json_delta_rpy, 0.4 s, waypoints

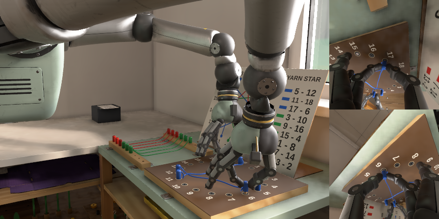R 493 -217 49, 8 26 -96, -85 52 7, 5, tips 0 -11 144, 23 80 144, 0 12 146, -23 80 144. L 571 -25 49, -13 -24 -96, 97 -23 -7, 5, tips 0 12 144, 23 -80 144, 0 -11 146, -23 -80 144. Base. Camera 98 -721 313, 37 91 -17, 93 -37 0

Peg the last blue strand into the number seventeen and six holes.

{"right": {"position": {"x": -0.5, "y": 0.2, "z": -8.3}, "grip": 0.00, "thumb": {"thumb_x": 0.0, "thumb_y": 24.5, "thumb_z": -14.0}, "index": {"index_x": 0.0, "index_y": -1.7, "index_z": 0.9}, "middle": {"middle_x": 0.0, "middle_y": -37.8, "middle_z": -24.8}, "ring": {"ring_x": 0.0, "ring_y": -2.6, "ring_z": 0.9}}, "left": {"position": {"x": -0.3, "y": 0.8, "z": -8.4}, "rotation": {"roll": 0.1, "pitch": 0.1, "yaw": 0.0}, "grip": 0.00, "thumb": {"thumb_x": 0.0, "thumb_y": -27.1, "thumb_z": -15.7}, "index": {"index_x": 0.0, "index_y": 2.0, "index_z": 0.7}, "middle": {"middle_x": 0.0, "middle_y": 39.9, "middle_z": -27.9}, "ring": {"ring_x": 0.0, "ring_y": 0.9, "ring_z": 0.7}}, "base": {"forward": 0.3, "left": 0.1, "turn_left": 0.0}}
